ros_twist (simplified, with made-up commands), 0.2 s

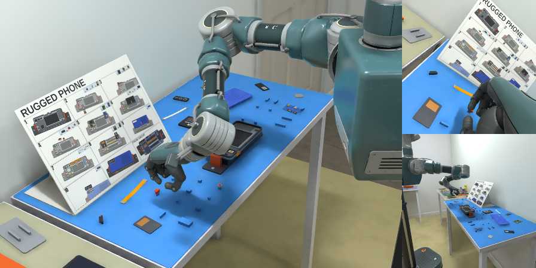R 462 -134 82, 12 -8 -99, 81 -56 15, 3, tips 17 34 106, 18 60 108, 6 43 74, -10 40 66, -21 39 60. Base. Camera 303 859 799, 6 -86 -50, -100 -5 -3

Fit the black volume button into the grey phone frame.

twist: {linear: {x: 0.001, y: 0.003, z: 0.000}, angular: {x: 0.00, y: 0.00, z: 0.00}}
gripper: {position: 0.003}
thumb: {thumb_x: 0.000, thumb_y: 0.000, thumb_z: 0.000}
index: {index_x: 0.000, index_y: 0.000, index_z: 0.000}
middle: {middle_x: 0.000, middle_y: 0.000, middle_z: 0.000}
ring: {ring_x: 0.000, ring_y: 0.000, ring_z: 0.000}
little: {little_x: 0.000, little_y: 0.000, little_z: 0.000}
cmd_vel: {linear: {x: 0.058, y: 0.124}, angular: {z: 0.00}}
